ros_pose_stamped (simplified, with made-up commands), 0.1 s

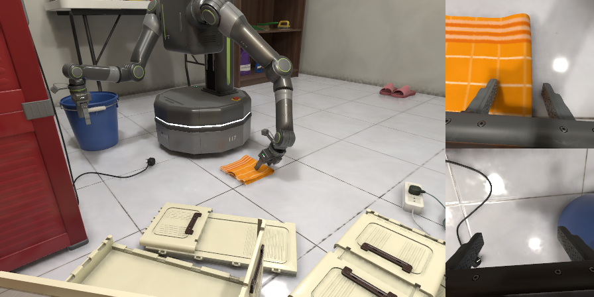R 581 -95 230, 0 0 -100, 0 -100 0, 110. L -11 461 22, -3 -56 -83, -100 5 0, 66. Camera 820 1244 634, -55 -72 -42, -79 61 -1
right_pose: {position: {x: 0.5811, y: -0.0954, z: 0.2299}, orientation: {x: 1.000, y: 0.000, z: -0.001, w: 0.001}}
right_gripper: {position: 0.1100}
left_pose: {position: {x: -0.0109, y: 0.4610, z: 0.0223}, orientation: {x: 0.660, y: -0.693, z: 0.200, w: 0.212}}
left_gripper: {position: 0.0661}

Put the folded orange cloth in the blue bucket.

right_pose: {position: {x: 0.5812, y: -0.0953, z: 0.2299}, orientation: {x: 1.000, y: 0.000, z: -0.002, w: 0.001}}
left_pose: {position: {x: -0.0110, y: 0.4611, z: 0.0221}, orientation: {x: 0.660, y: -0.693, z: 0.199, w: 0.213}}
left_gripper: {position: 0.0325}
